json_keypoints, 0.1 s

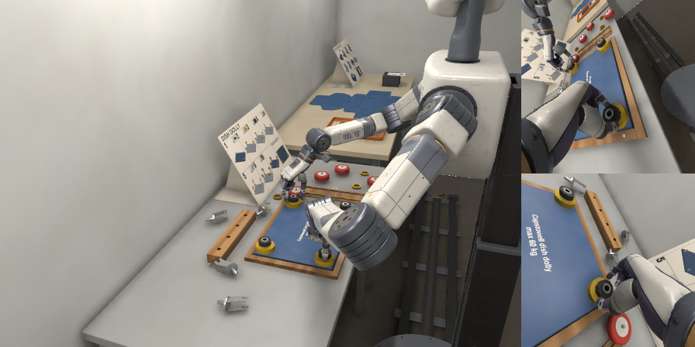R 536 -130 58, 0 0 -100, 75 66 0, 28, tips 15 17 124, 15 76 125, 7 44 74, -10 40 65, -22 39 59. L 344 156 55, 1 1 -100, -23 97 1, 18, tips 16 -23 125, 14 -70 125, 7 -44 63, -10 -41 57, -22 -41 51. Base. Camera 88 1218 847, 35 -83 -44, -93 -37 -4
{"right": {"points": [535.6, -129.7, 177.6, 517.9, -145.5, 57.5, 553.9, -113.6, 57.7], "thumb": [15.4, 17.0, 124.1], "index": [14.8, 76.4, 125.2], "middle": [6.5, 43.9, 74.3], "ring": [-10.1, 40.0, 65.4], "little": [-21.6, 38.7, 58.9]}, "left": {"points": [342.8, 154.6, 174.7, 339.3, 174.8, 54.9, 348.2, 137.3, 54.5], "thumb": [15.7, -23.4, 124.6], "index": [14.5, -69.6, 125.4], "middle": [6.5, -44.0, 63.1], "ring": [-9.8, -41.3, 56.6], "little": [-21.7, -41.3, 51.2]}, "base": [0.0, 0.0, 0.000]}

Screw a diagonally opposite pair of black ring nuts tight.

{"right": {"points": [536.5, -129.2, 177.6, 521.4, -147.4, 57.5, 552.2, -110.7, 57.7], "thumb": [15.4, 16.8, 124.0], "index": [15.7, 76.5, 125.3], "middle": [6.5, 43.9, 74.4], "ring": [-10.1, 40.2, 66.0], "little": [-21.6, 39.5, 59.5]}, "left": {"points": [343.2, 154.9, 175.5, 342.4, 167.4, 55.6, 344.2, 144.2, 55.4], "thumb": [15.9, -41.0, 120.4], "index": [16.9, -52.1, 121.3], "middle": [6.5, -44.9, 62.6], "ring": [-9.8, -42.1, 55.9], "little": [-21.6, -42.0, 50.5]}, "base": [0.1, 0.0, 0.000]}
